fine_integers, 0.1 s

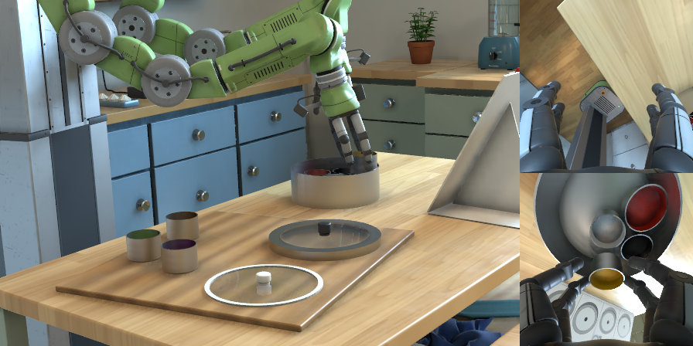R 588 96 88, 23 14 -96, -52 85 0, 60, tips 18 -38 139, 18 38 139, -18 34 148, -18 -33 148. L 432 361 127, -1 0 -100, 69 -73 0, 126, tips 18 74 147, 18 -74 147, -18 -74 147, -18 74 147. Base. Camera 1224 -1503 446, -46 86 -22, 89 46 -5
58752,9634,8791,-7760,27716,1092,6020,1842,-3839,13904,1842,3781,13857,-1842,3378,14801,-1842,-3312,14816,43151,36066,12698,-29167,-11618,73,12610,1843,7400,14657,1842,-7407,14654,-1842,-7408,14653,-1842,7408,14653,0,0,0

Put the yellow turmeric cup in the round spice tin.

58778,9630,7303,-7739,27682,1100,6033,1842,-3838,13901,1842,3806,13862,-1842,2545,14694,-1842,-2474,14703,43160,36084,12687,-29163,-11616,61,12610,1842,7401,14657,1842,-7409,14653,-1842,-7409,14653,-1842,7409,14653,9,9,1
